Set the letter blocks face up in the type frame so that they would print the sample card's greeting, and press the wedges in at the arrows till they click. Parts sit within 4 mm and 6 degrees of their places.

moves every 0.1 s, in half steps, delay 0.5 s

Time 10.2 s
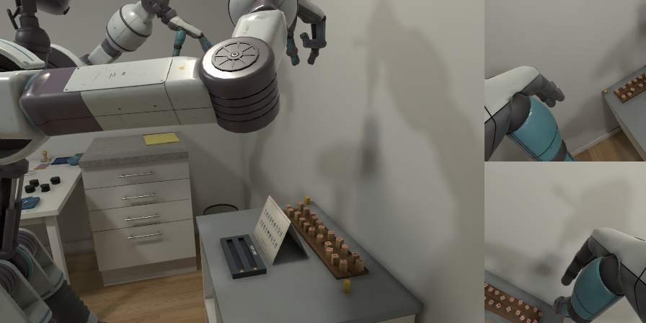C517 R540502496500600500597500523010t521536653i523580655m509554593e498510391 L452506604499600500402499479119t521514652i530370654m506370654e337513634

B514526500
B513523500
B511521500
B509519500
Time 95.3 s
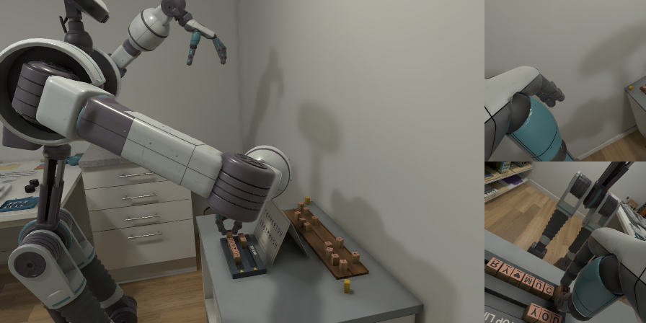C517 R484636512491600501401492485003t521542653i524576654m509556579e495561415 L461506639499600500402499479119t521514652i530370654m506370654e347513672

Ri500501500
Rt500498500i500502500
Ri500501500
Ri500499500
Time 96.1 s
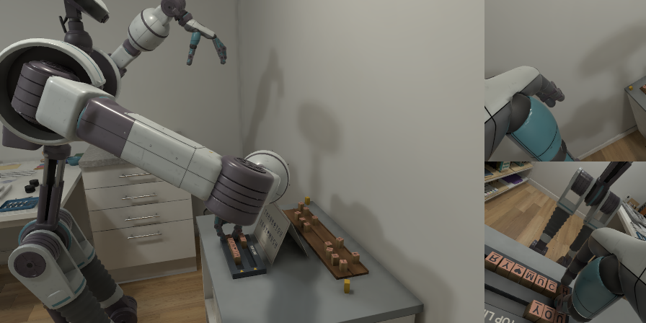C517 R483640513491600501401492485008t521539653i524578654m509556579e495563416 L461506639499600500402499479119t521514652i530370654m506370654e347513672

R502382500t500499500m500500504e515448487
R515362508500506500500m500500504e520436492
R530360519500516500500e521436499
R563380537498534501500m500500503e519446508
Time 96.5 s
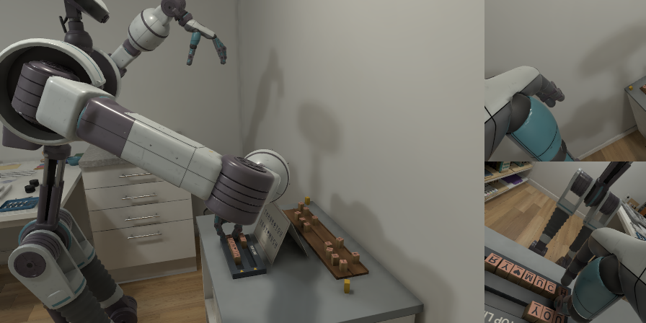C517 R483638513491600500401492485008t521538653i524578654m509555581e495562416 L462506639499600500402499479119t521514652i530370654m506370654e347513672

R598406556498550500500m500500503e518456521
R623450570498562500500e516474530
R632492578499568498500m500500503e514492536
R636534579499570498500e510510543
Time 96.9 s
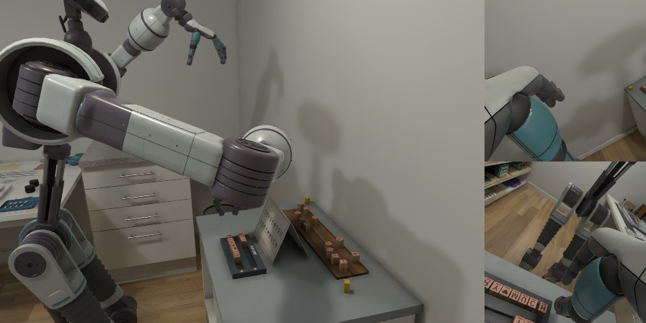C517 R485611514493600501401493488011t521537653i523580654m509555587e499548413 L461506639499600500402499479119t521514652i530370654m506370654e347513672

R636566579499570496500e507524549
R634596576499570494500m500499502e501536556
R627614573499566494500e498546561
R603616559499554494500e495548558
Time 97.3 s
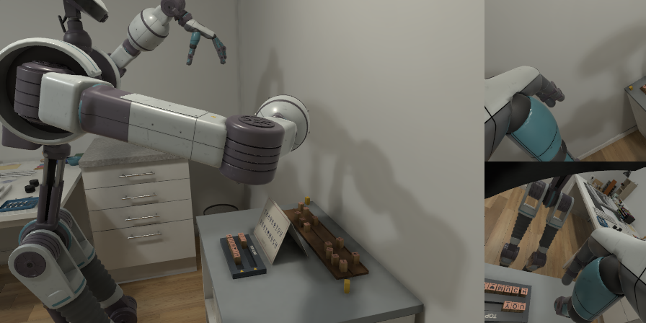C517 R502595524493600502402493519011t521537653i523580654m509555590e502542417 L461506639499600500402499478119t521514652i530370654m506370654e347513672

R572614543499540494500e491548547
R540588524501522494500e489538528
R517560508501510494500e491528512
R504532501e494516501
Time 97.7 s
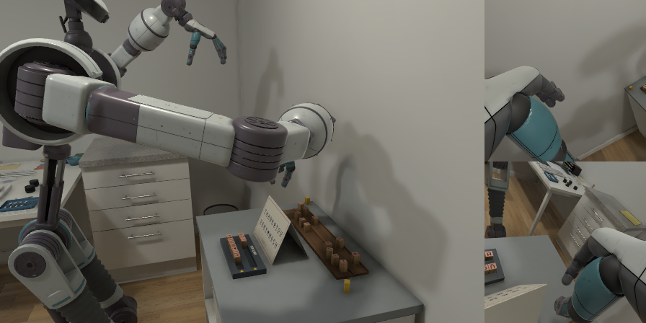C517 R534610542495600502427495568010t521537653i523580654m509555592e504548432 L461506639499600500402499478119t521514652i530370654m506370654e347512672

R500514498e497506495
Re499500496
hold
hold
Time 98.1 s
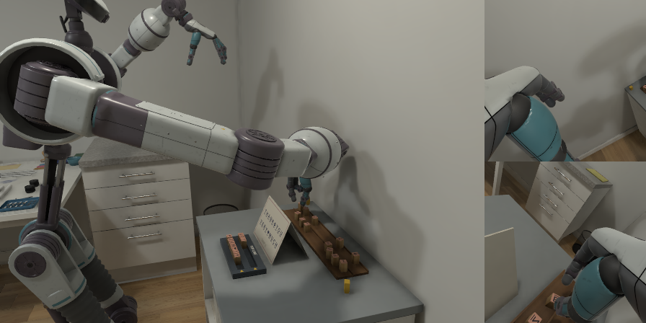C517 R547630550496600502445496583010t521537653i523580654m509554593e502556441 L462506639499600500402499479119t521514652i530370654m506370654e347513672

hold
R497502503
R496504507
R493512511500498500500
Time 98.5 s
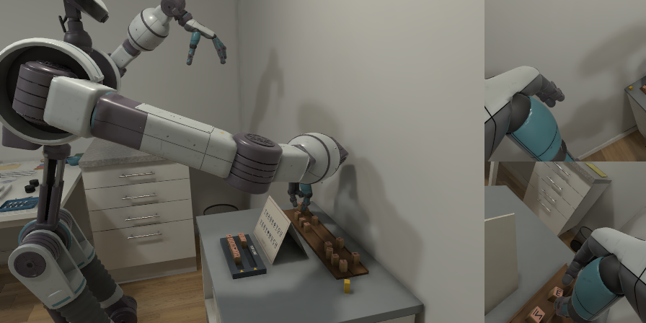C517 R547632549498600503446497584010t521537653i523580654m509554593e502557440 L461506639499600500402499479119t521514652i530370654m506370654e347513672

R496520509
R497526505
R500524502t501501500
R500520502t500504500i500497500
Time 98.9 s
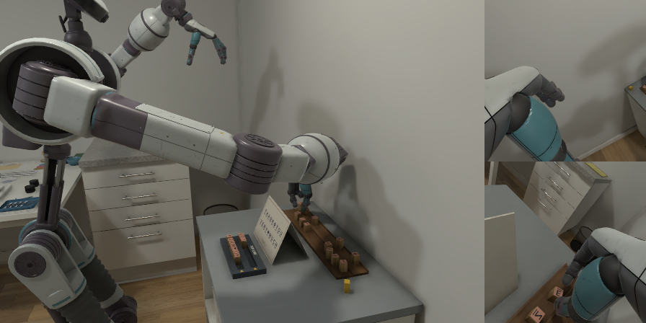C517 R547633550498600503446497584010t521537653i523580654m509554593e502557441 L461506639499600500402499479119t521514652i530370654m506370654e347513672

R500514500
R500508500t500504500
Rt500504500i500497500
Ri500497500
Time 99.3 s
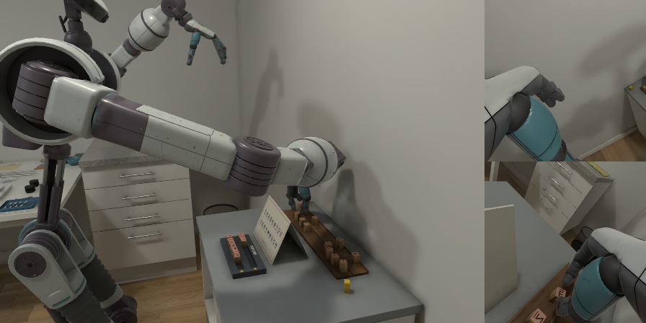C517 R546637551498600503445497583010t521537653i523580654m509554593e501560443 L462506639499600500402499479119t521514652i530370654m506370654e347513672

Rt500499500i500501500
R500496500t501504499i501497499m500500498
R500474500t501508497i501492497m500499496e506484491
R500444500t501511497i501490497e512468484
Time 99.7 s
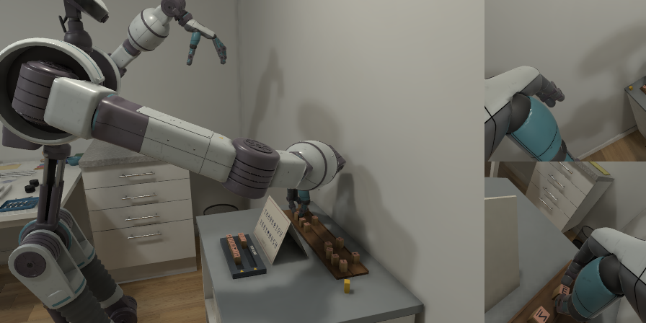C517 R546639552498600503445497583004t521541653i523577655m509554593e501561444 L461506639499600500402499479119t521514652i530370654m506370654e347513672

R499404496502498500500m500500496e516452475
R492376490502494500500m500500496e516442467
R480362471500488500500m500500496e515436452
R462368450500478502500i501490497m500500496e509440443
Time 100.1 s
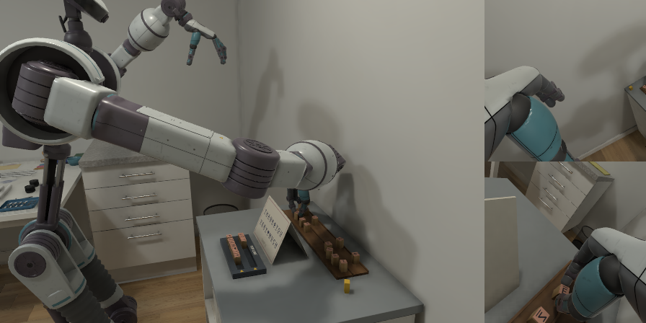C517 R546638552498600503445497583003t521542653i524576654m509554591e501560443 L462506639499600500402499479119t521514652i530370654m506370654e347513672

R444398421500466502500e500456430
R431430402500456502500m500500496e491470422
R421468389499450504500e484488418
R418490386499448504500m500500496e479496421
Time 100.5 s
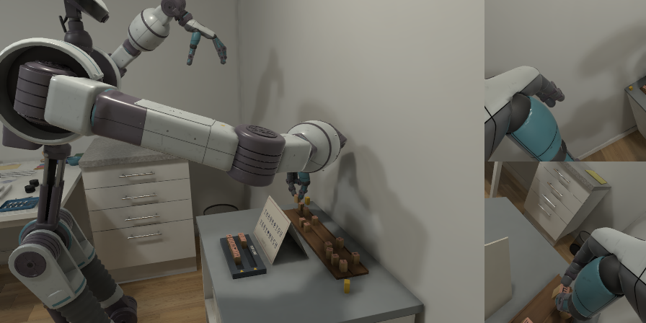C517 R544614549499600503441497581002t521543653i524576654m509554586e504548435 L461506639499600499402499479119t521514652i530370654m506370654e347513672

R416500384499448504500e475498422
R416502384497448503500e473496424
R412518383497448503500m500502499e470502427
R414536385497448503500e465508428
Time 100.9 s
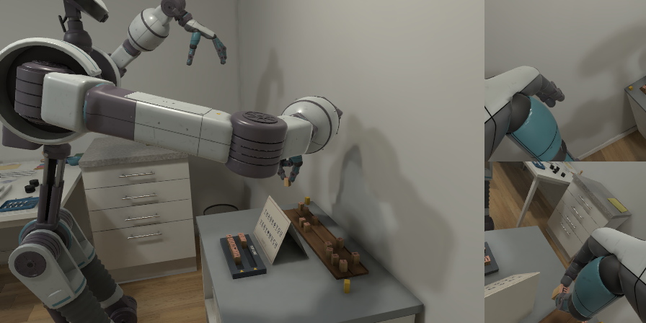C517 R531598530499600503421497561002t521543653i524576654m509554582e503541418 L461506639499600499402499479119t521514652i530370654m506370654e347513672

R418566386497448503500e462520434
R421594391497450503500e460530441
R433612408499458504500e463538454
R448610430499468504500e470536470
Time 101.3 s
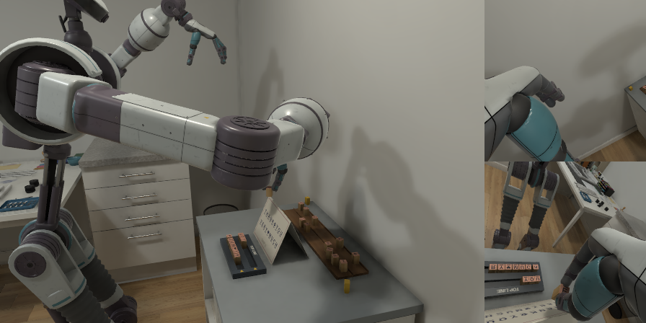C517 R513599506498600503404498528002t521543653i524576654m509554579e496541401 L461506639499600499402499479119t521514652i530370654m506370654e347513672

R467594457497480503500e482532490
R482566479498490501500
R494532492498496500500
R499512498
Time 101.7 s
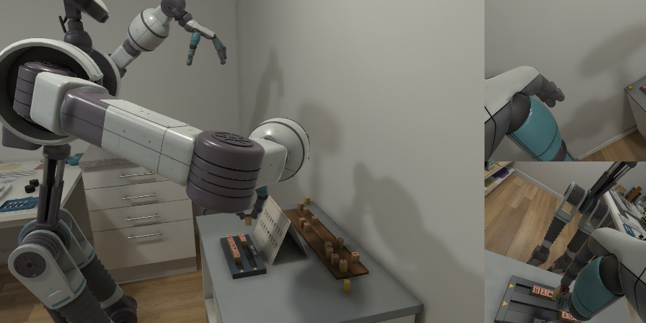C517 R497616485497600502400497494003t521543653i524576654m509556579e488546388 L461506639499600499402499479119t521514652i530370654m506370654e347513672

hold
hold
R500504500
R500508500500498502500
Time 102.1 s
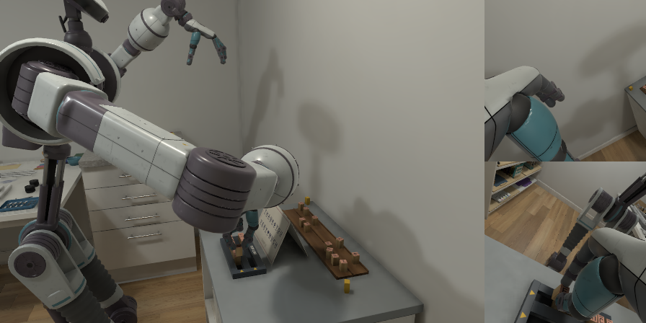C517 R492631479496600501401496485003t521543653i524576654m509556579e485551386 L462506639499600500402499478119t521514652i530370654m506370654e347513672

R500514502498498501500
R500518502
R498520501
R497522503
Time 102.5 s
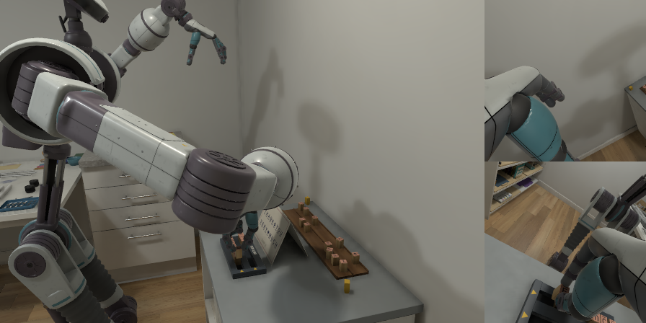C517 R492631479496600501401496485003t521543653i524576654m509556579e485551387 L461506639499600500402499479119t521514652i530370654m506370654e347513672

R499522504
R499520504
R499516506
R498510508
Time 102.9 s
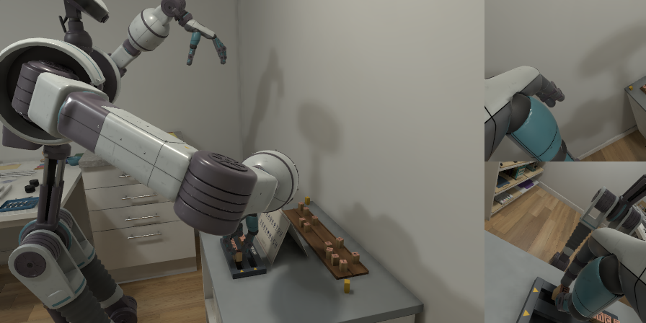C517 R492635479495600500401495484003t521543653i524576654m509556579e485553388 L462506639499600500402499479119t521514652i530370654m506370654e347513672

R498504510
R497502512
R498502510
R499502506t502507498i501493498
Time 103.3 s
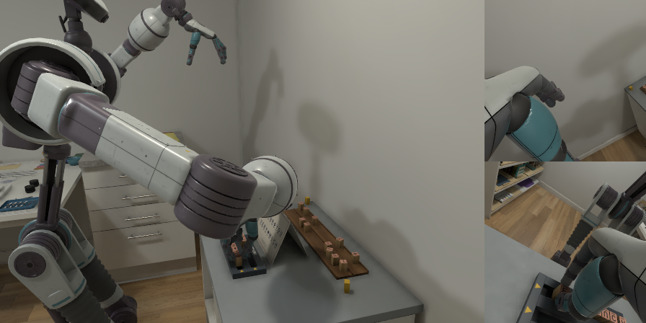C517 R492639480495600500401495484003t521543653i524576654m509556579e485555390 L461506639499600500402499479119t521514652i530370654m506370654e347513672

Rt500502499i500498499
Rt500499500i500501500
hold
Rt500499500i500501500
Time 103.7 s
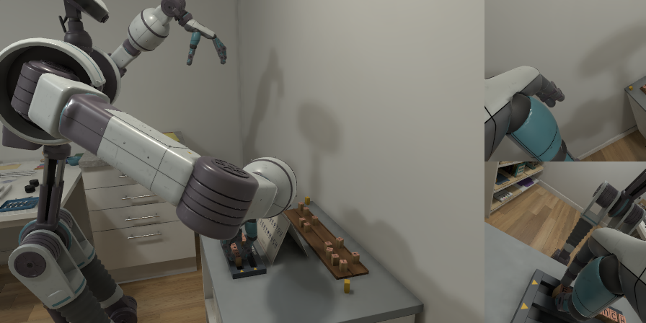C517 R491640482495600500401495484003t521543653i524576654m509556579e486556391 L461506639499600500402499479119t521514652i530370654m506370654e347513672

Rt500499500i500501500
Rt500499500i500501500
Rt500499500
Rt500498500i500501500m500499503
Rt500497500m500499507
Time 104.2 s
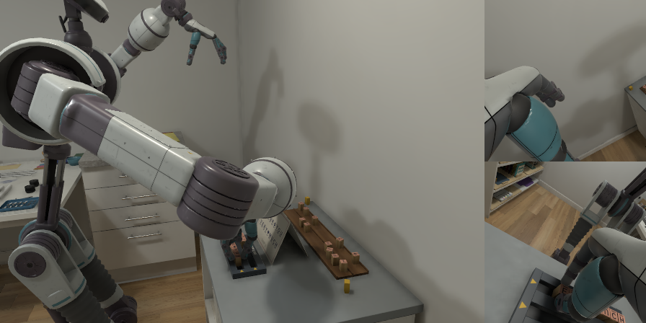C517 R491640482495600500401495484005t521541653i524577654m509556579e486556391 L461506639499600500402499479119t521514652i530370654m506370654e347513672

Rt500497500m500500507
R500498500m500500505
R500486500i500501501m500500503
R500468500m500500503e505482495
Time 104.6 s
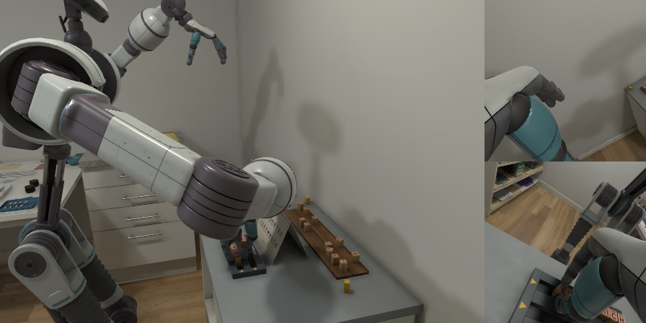C517 R491640482495600500401495484007t521540653i524578654m509556579e486556391 L461506639499600500402499479119t521514652i530370654m506370654e347513672

R503448497500502500500e505472489
R509438490500506502500m500500503e500468482
R521444482500516502500m499500503
R533458473500530500500t501499501
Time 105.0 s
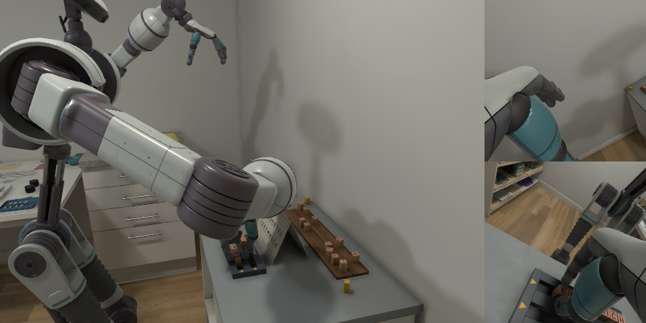C517 R491639482495600500401495484010t521537653i524579654m509555587e486556391 L461506639499600500402499479119t521514652i530370654m506370654e347513672

R554480463500552500500m500500502
R573492460500570500500m500500502
R588502457500588500500i499500500e455484436
R599502455500600500500e451480435
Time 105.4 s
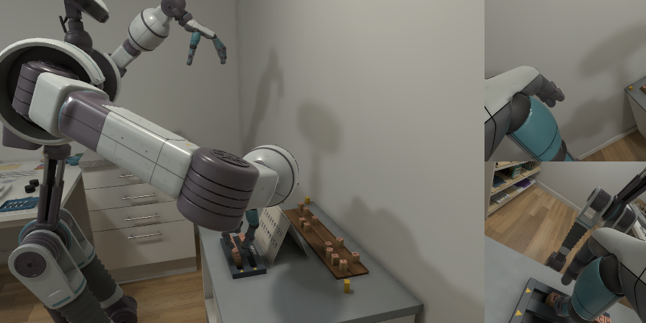C517 R493627480495600500401495489010t521537653i524580655m509555590e486550387 L461506639499600500402499479119t521514652i530370654m506370654e347513672

R605502455500608498500e448482434
R606502459501610496500e447484438
R605502465501610496500e451484447
R604500475501608496500e459482457
